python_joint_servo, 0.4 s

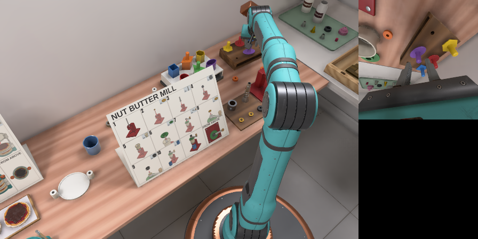R joints 50 5 100 -5 49 11, 529 -572 122, 23 -37 -90, 85 53 -1, 35. Base. Camera -11 463 1006, 42 -43 -80, -72 -70 0
arm.servo_j([0.865, 0.091, 1.748, -0.090, 0.855, 0.189])
arm.gripper.move(0.035)
base.move(0.000, 0.000, 0.000)

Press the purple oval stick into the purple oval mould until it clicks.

arm.servo_j([0.868, 0.103, 1.757, -0.083, 0.829, 0.182])
